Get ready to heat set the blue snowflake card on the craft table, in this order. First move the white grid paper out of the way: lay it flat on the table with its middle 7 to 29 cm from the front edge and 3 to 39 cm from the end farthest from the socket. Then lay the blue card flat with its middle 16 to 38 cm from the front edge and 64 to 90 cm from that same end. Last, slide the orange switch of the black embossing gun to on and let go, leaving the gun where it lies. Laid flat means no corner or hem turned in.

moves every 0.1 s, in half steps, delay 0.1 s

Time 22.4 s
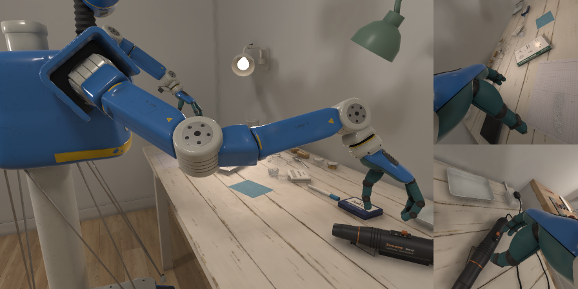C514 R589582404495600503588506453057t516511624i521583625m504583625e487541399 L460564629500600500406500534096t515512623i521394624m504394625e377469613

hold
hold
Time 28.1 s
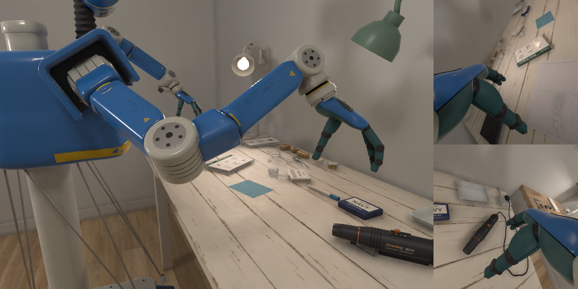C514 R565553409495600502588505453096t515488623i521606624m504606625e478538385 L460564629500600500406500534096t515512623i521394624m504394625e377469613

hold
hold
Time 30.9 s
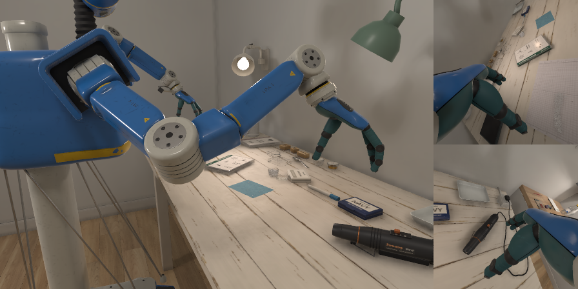C514 R566553409495600502588505453096t515488623i521606624m504606625e478538385 L460564629500600500406500534096t515512623i521394624m504394625e377469613

hold
hold
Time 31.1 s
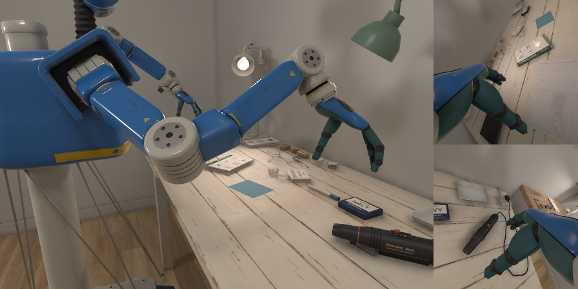C514 R566553409495600502588505453096t515488623i521606624m504606625e478538385 L460564629500600500406500534096t515512623i521394624m504394625e377469613

hold
hold
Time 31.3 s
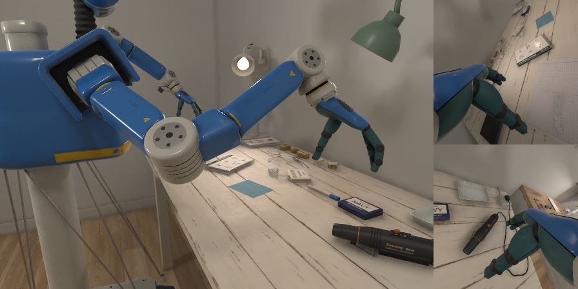C514 R566553409495600502588505453096t515488623i521606624m504606625e478538385 L460564629500600500406500534096t515512623i521394624m504394625e377469613

hold
hold
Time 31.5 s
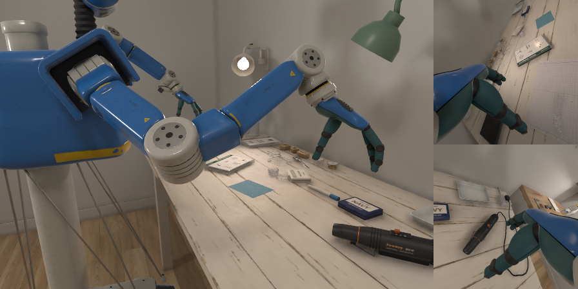C514 R566553409495600502588505453096t515488623i521606624m504606625e478538385 L460564629500600500406500534096t515512623i521394624m504394625e377469613

hold
hold
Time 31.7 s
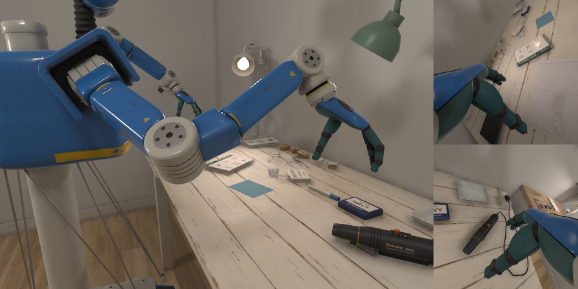C514 R566553409495600502588505453096t515488623i521606624m504606625e478538385 L460564629500600500406500534096t515512623i521394624m504394625e377469613

hold
hold
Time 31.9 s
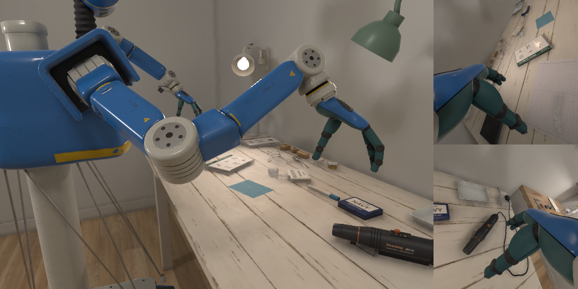C514 R566553409495600502588505453096t515488623i521606624m504606625e478538385 L460564629500600500406500534096t515512623i521394624m504394625e377469613

hold
hold
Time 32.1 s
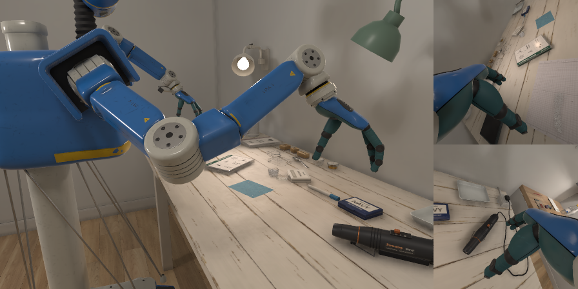C514 R566553409495600502588505453096t515488623i521606624m504606625e478538385 L460564629500600500406500534096t515512623i521394624m504394625e377469613

hold
hold
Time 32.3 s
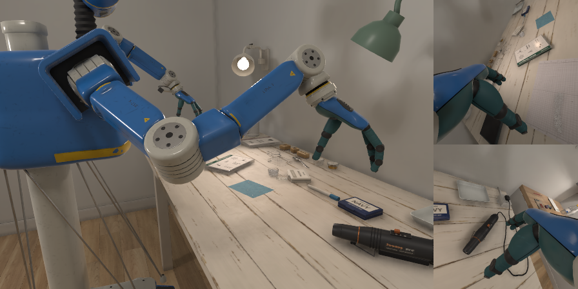C514 R566553409495600502588505453096t515488623i521606624m504606625e478538385 L460564629500600500406500534096t515512623i521394624m504394625e377469613

hold
hold
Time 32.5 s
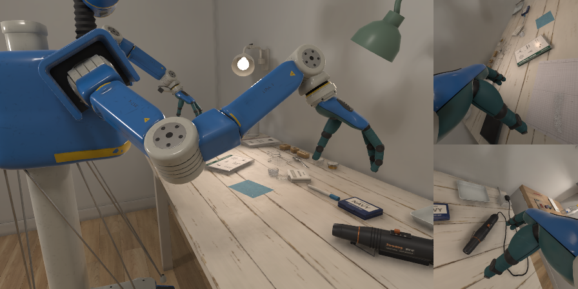C514 R566553409495600502588505453096t515488623i521606624m504606625e478538385 L460564629500600500406500534096t515512623i521394624m504394625e377469613

hold
hold
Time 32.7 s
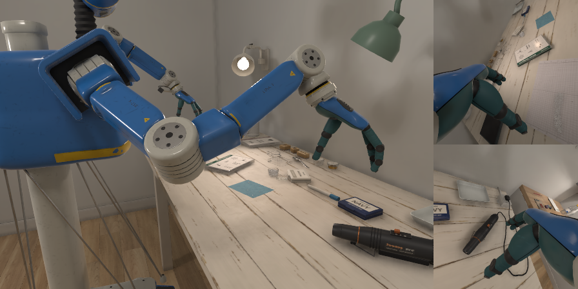C514 R566553409495600502588505453096t515488623i521606624m504606625e478538385 L460564629500600500406500534096t515512623i521394624m504394625e377469613

hold
hold
